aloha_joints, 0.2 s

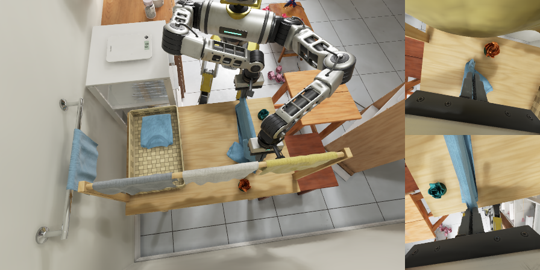R joints 112 -6 -99 99 -69 77 -101, 289 109 125, 0 0 -100, 37 -93 0, 4. L joints 112 33 -118 78 101 -74 63, 567 220 128, 19 8 -98, 37 -93 0, 4. Torso joints 283. Base. Camera 838 57 885, -38 -10 -92, -25 97 0
[1.962, 0.568, -2.062, 1.362, 1.764, -1.290, 1.097, 0.04, 1.957, -0.107, -1.722, 1.722, -1.208, 1.336, -1.762, 0.03, 0.283, 0.000, 0.000, 0.000]

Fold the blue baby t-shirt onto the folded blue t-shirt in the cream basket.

[1.919, 0.532, -2.065, 1.342, 1.744, -1.265, 1.120, 0.05, 1.923, -0.072, -1.759, 1.764, -1.251, 1.292, -1.759, 0.04, 0.283, 0.000, 0.000, 0.000]
